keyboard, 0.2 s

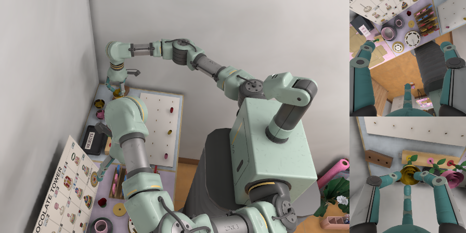R -153 1079 994, 0 100 0, -47 0 -88, 31, tips 0 -24 147, 20 12 147, -21 11 147. L -49 771 419, 0 100 0, 4 0 100, 142, tips 0 82 147, 71 -41 147, -71 -41 147. Base. Camera 1291, 9 78 62, 99 -11 0

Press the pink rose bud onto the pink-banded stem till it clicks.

R> index 1 0 0
